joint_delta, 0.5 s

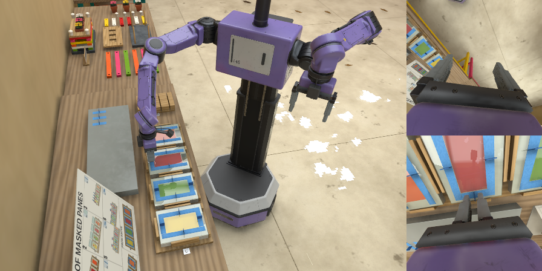R joints 90 28 66 62 -55 -82 104, 623 -219 36, 0 0 -100, 76 66 0, 18. L joints 155 35 30 76 -2 -117 54, 521 334 424, 0 0 -100, 0 100 0, 94. Torso joints 807. Base. Camera 1388 400 1054, -66 -32 -68, -46 89 2

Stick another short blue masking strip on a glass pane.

R507616530573476471309500 L501500500500501499501500
